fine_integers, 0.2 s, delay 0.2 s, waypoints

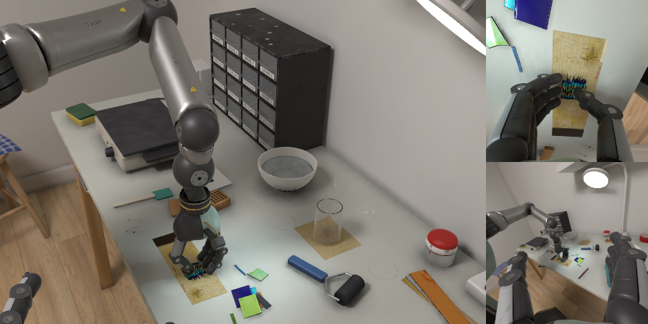R 474 -117 383, 9 99 -7, 98 -10 -19, 126, tips 0 -75 145, 23 74 147, 0 74 147, -23 74 147. L 389 336 17, -1 -2 -100, -70 -72 2, 16, tips 0 18 145, 23 -16 146, 0 -16 146, -23 -16 146. Camera 703 -391 768, -24 81 -54, 96 28 0
47409,-11653,38343,-14068,-10633,-11003,12610,0,-7529,14509,2303,7362,14675,0,7362,14675,-2303,7362,14675,38920,33602,1748,28922,-11768,-43,1612,0,1827,14462,2303,-1579,14606,0,-1555,14604,-2303,-1607,14605

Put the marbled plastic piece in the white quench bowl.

47504,-11579,38294,-14076,-10630,-11009,12610,0,-7528,14510,2303,7360,14675,0,7360,14675,-2303,7360,14675,38827,33585,852,28971,-11617,5,1745,0,1867,14486,2303,-1635,14675,0,-1663,14658,-2303,-1739,14640
